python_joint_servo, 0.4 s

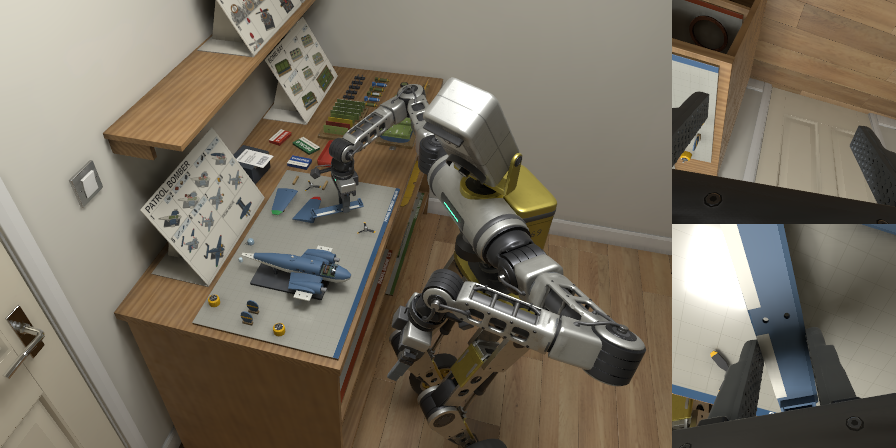R joints 90 105 -103 130 -98 80 27, 256 -410 75, -1 0 -100, -1 -100 0, 34. L joints -8 107 29 128 111 -76 14, 359 281 271, 29 -17 -94, 50 86 0, 110. Torso joints 387. Base. Camera 651 894 1228, -20 -71 -67, -95 30 -3
right.servo_j([1.565, 1.825, -1.792, 2.264, -1.714, 1.403, 0.463])
right.gripper.move(0.034)
left.servo_j([-0.143, 1.868, 0.508, 2.226, 1.937, -1.325, 0.252])
left.gripper.move(0.110)
torso.move(0.387)
base.move(0.000, 0.000, 0.000)

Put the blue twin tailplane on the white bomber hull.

right.servo_j([1.584, 1.423, -1.705, 2.030, -1.627, 1.458, 1.280])
right.gripper.move(0.000)
